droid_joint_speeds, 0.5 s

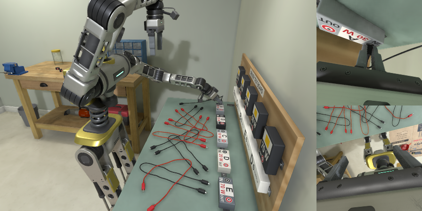R joints 148 5 -96 82 -32 98 -102, 276 45 1319, 0 0 -100, 0 -100 0, 110. L joints 35 52 -38 77 -153 51 -131, 596 477 901, 66 31 -69, -42 91 0, 12. Torso joints 464. Base. Camera 491 -785 1474, -22 87 -44, 97 24 -3

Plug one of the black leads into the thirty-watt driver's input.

[0.00, 0.00, 0.00, 0.01, 0.00, 0.00, 0.00, 0.00, 0.01, 0.00, 0.00, -0.01, 0.01, 0.00, -0.01, 0.93, 0.001, 0.000, 0.000, 0.000]
